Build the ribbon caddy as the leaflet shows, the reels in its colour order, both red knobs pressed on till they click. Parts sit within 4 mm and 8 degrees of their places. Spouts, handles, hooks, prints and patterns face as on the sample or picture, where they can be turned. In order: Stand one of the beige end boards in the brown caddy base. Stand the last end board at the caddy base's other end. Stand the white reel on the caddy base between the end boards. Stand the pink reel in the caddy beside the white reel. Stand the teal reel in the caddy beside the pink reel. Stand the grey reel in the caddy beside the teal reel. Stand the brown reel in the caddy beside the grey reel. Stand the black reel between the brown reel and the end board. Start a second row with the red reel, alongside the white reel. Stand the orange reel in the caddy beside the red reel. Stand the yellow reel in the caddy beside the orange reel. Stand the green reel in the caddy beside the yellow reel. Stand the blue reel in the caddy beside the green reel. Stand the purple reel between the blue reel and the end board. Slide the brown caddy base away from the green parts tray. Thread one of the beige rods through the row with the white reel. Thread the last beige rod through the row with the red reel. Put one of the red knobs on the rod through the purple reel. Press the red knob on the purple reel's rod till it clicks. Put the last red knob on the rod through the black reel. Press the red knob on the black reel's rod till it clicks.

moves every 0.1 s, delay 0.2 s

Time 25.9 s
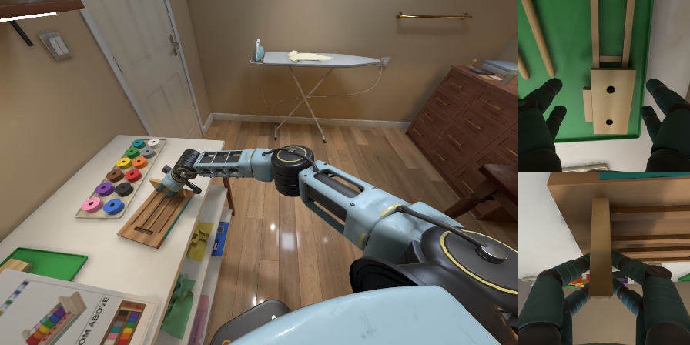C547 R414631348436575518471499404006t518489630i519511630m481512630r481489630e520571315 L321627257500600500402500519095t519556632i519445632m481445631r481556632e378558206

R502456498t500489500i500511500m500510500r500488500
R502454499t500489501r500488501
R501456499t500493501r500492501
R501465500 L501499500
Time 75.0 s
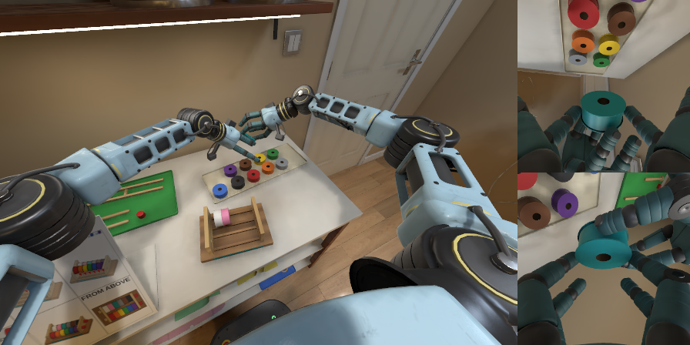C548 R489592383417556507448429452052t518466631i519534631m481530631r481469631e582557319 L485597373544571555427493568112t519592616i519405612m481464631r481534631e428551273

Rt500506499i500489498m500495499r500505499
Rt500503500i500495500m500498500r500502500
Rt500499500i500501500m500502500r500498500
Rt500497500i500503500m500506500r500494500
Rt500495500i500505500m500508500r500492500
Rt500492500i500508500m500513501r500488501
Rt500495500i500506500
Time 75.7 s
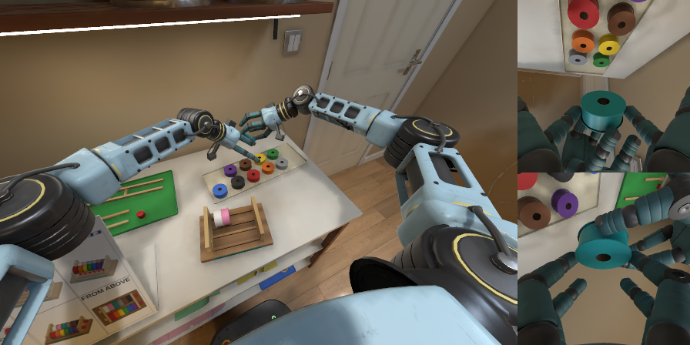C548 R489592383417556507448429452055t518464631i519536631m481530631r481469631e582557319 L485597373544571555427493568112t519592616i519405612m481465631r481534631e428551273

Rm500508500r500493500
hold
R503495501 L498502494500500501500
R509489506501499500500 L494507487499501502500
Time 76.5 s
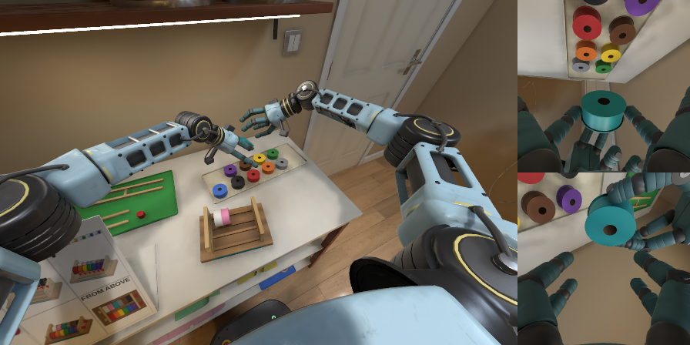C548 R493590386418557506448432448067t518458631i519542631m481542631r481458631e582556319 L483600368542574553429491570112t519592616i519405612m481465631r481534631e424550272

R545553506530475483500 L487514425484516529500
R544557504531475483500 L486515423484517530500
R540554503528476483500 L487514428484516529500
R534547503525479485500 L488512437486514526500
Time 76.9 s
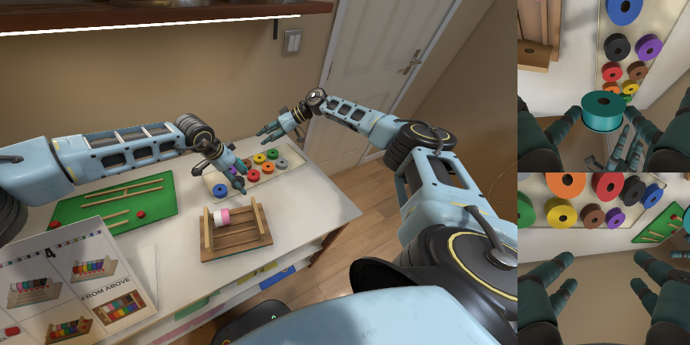C548 R509605390427568505458462418067t518458631i519542631m481542631r481458631e582559318 L479605345524591534446483582112t519592616i519405612m481465631r481534631e418540268

R527537502520483488500 L491510449488512521500
R520527502515488491500 L493507462491509515500
R513516500509493494500 L495504475494506510500
R506507499505496497500 L497502486
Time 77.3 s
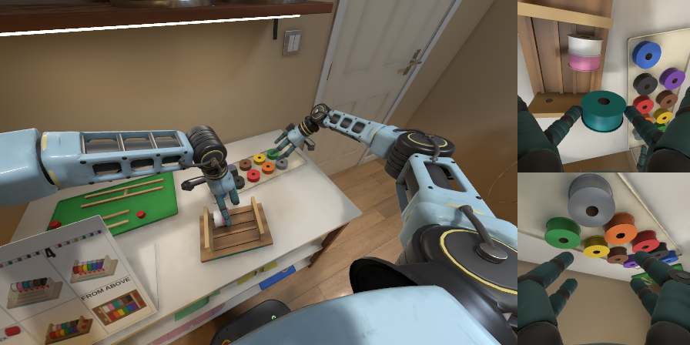C548 R520621392437577510477493403067t518458631i519542631m481542631r481458631e584563317 L475610324501598518465484592112t519592616i519405612m481465631r481534631e419532266

hold
hold
R499499499
hold
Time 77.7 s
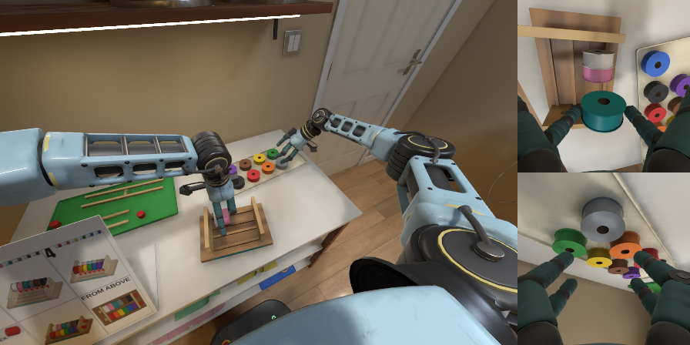C548 R523625392439579511482500402067t518458631i519542631m481542631r481458631e585564316 L474611319495599514469485594112t519592616i519405612m481465631r481534631e420531266

hold
R499507499 L501508499500499499500
R499515499500501499500 L501518498
R500521499 L500530498
R500521499 L500536498
R500520498 L500537499
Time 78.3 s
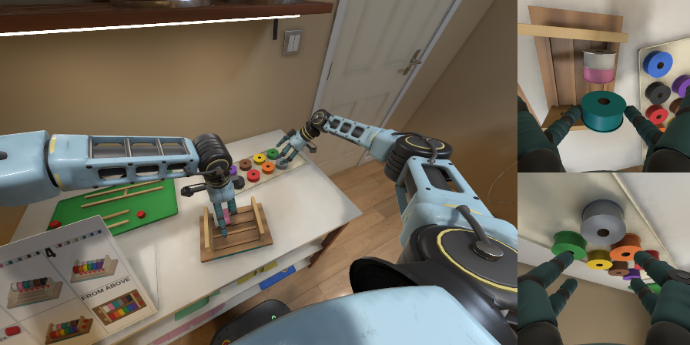C548 R523627392439579511482500402067t518458631i519542631m481542631r481458631e584565317 L474613320496599514468486594112t519592616i519405612m481465631r481534631e420532267

R500517498500500500500 L499533498
R500511498 L495524497e502510503
L491515496
L488507496
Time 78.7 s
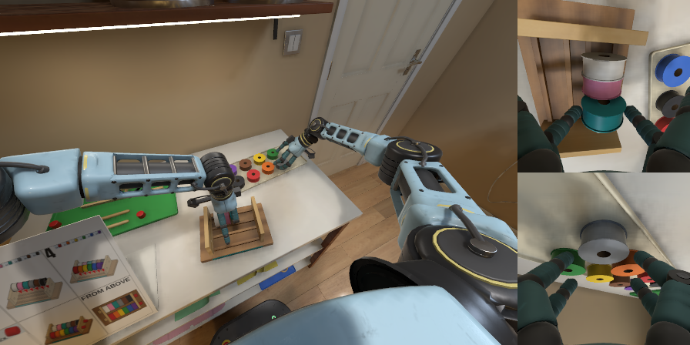C548 R523634392440579512481500402067t518458631i519542631m481542631r481458631e582568317 L474626319496599513468486594112t519592616i519405612m481465631r481534631e422538269

L487502495
L489501496
L492501497
hold
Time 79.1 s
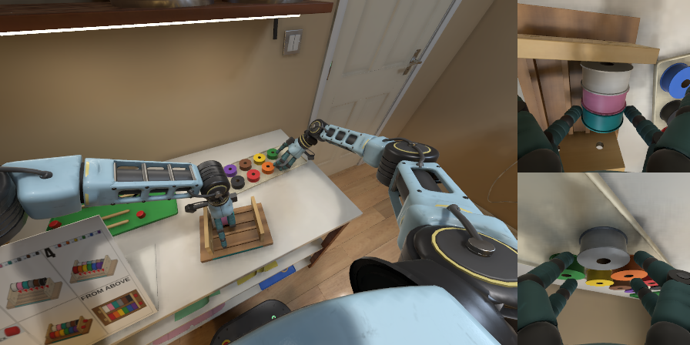C548 R523636392440579511481500402067t518458631i519542631m481542631r481458631e582569317 L471630318496599514468486594112t519592616i519405612m481465631r481534631e420539269

hold
hold
Lm500493500r500507500
hold
Lr500507500
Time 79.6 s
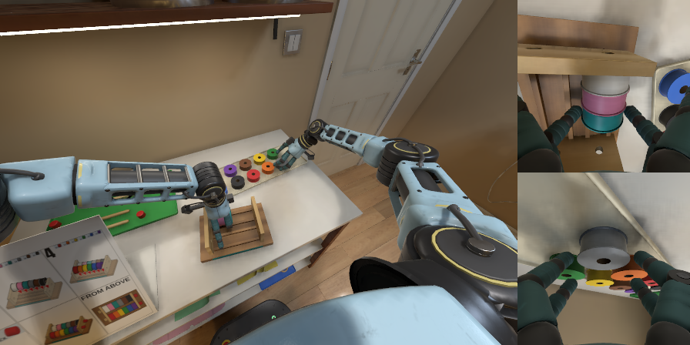C548 R523636392440579511481500402067t518458631i519542631m481542631r481458631e582569317 L469630318496599514468486594112t519592616i519405612m481465631r481534631e419539268

Lm500495500r500506500
Lm500499500r500503499
Lr500501500
hold
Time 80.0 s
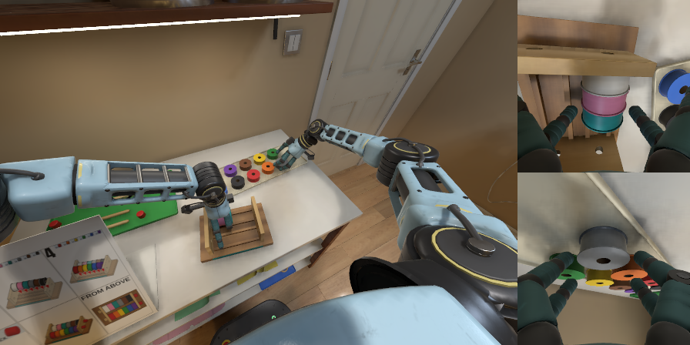C548 R523636392440579511481500402067t518458631i519542631m481542631r481458631e582569317 L469630318496599514468486594112t519592616i519405612m481459631r481541631e419539268

Lr500499500
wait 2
Rt500504499i500496499m500495500r500505500 L500490498
L500479499
Rt500505500i500495500m500495500r500505500 L501468501501499498500
Rt500505500i500495500m500495500r500505500 L504464505502497496500
Rt500505500i500495500m500495500r500505500 L508467512504495492500
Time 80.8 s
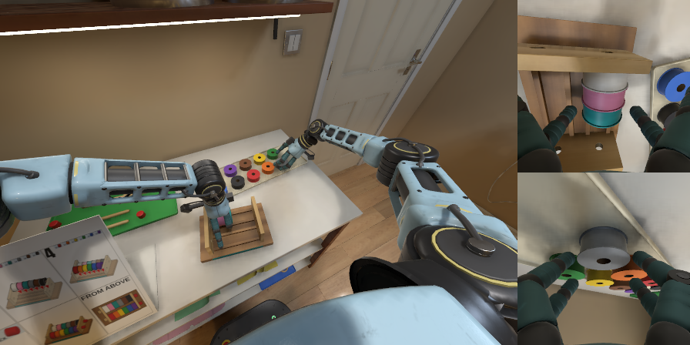C548 R523636392440579511481500402062t518461631i519540631m481539631r481461631e582569317 L469628318496599514468486594112t519592616i519405612m481458631r481541631e418537268

R499497499i500495500m500495500r500505500 L512473519506493489500
R499489499t500507499i500488499m500489499r500511499 L514478523508491486500
R499479498t500511498i500482497m500484497r500516497 L515480524509491485500
R497467495497503502500 L515480524509491484500
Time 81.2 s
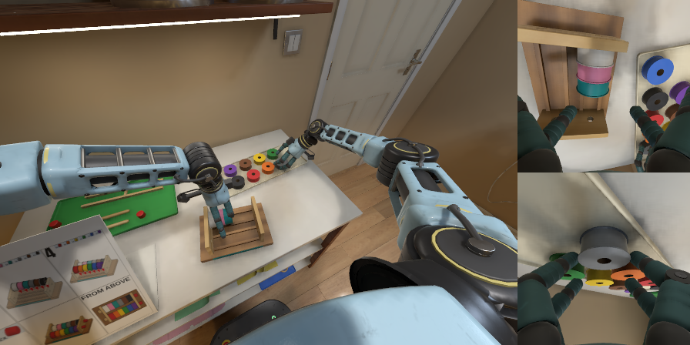C548 R523636392440579511481500402055t518465631i519536631m481534631r481466631e582569317 L472616322503598518462485591112t519592616i519405612m481458631r481541631e416534266

R492459491493506504500t500511499m500491498r500509498 L515480523509491484500
R484453482486512508500t500508499i500487498m500500501r500500501 L514479523509491484500
R476449474479518512500t500507500i500490499m500505502r500495502 L514478524509491484500
R469446468473522515500t500505500i500492499m500507502r500493502 L513476524509492484500
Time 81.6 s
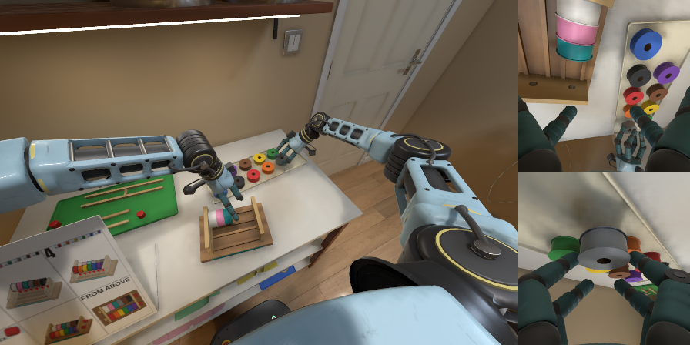C548 R522626391439578511478496403052t518466630i519535631m481520628r481480628e585565316 L477609331518594529450484585112t519592616i519405612m481458631r481541631e414534265

R466444465471524517500i500493499m500507501r500493501e517484490 L513475523509492484500
R466445464470525518500t500504500i500494500m500506501r500494501 L512475523509492484500
R468447465471524517500i500495500 L512475523509492484500
R470456468474521515500t500503500r500497501 L512476524508492485500
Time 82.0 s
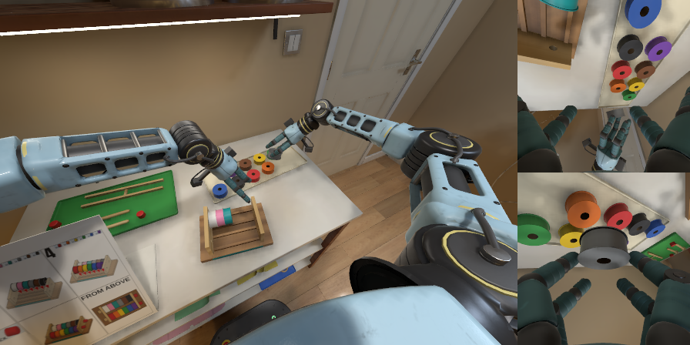C548 R512608382429570506458466416053t518466631i519535631m481525630r481475630e591560313 L482601341531586541438486577112t519592616i519405612m481458631r481541631e413536265

R473467471479516512500m500502500r500498500 L513480524508493485500
R478483477486511509500i500495500m500502500r500498500 L514493523506495489500
R484496483 L515507521
R490502490 L514514517502499497500
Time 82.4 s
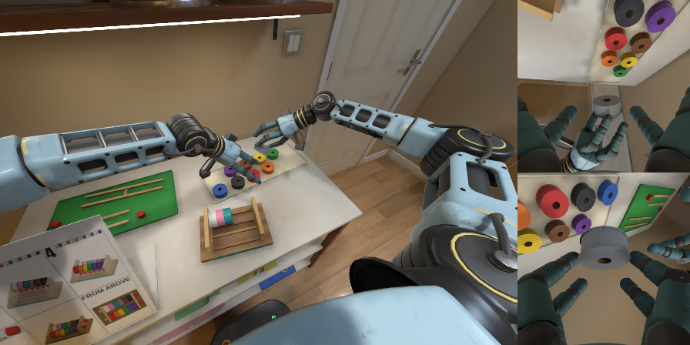C548 R502592371420559507448435445054t518466631i519536631m481529631r481471631e597556309 L487593350541575552429491570112t519592616i519405612m481458631r481541631e413537266

R495502495499500501500i500496499m500501500r500499500 L511515512501499499500
L506509506
L502504502
Ri500495500
